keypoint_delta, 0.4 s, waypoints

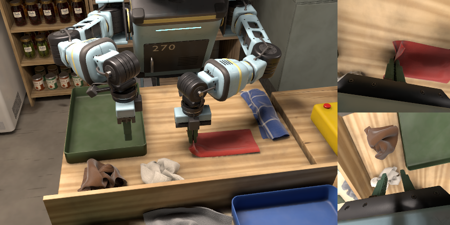R -125 667 760, -1 100 0, -13 0 99, 36. L 68 798 867, 3 100 1, 100 -3 8, 3. Base. Camera 832, -1 62 78, 100 1 0

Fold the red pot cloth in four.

R500500500 L515478501483501497492499498 B500500500
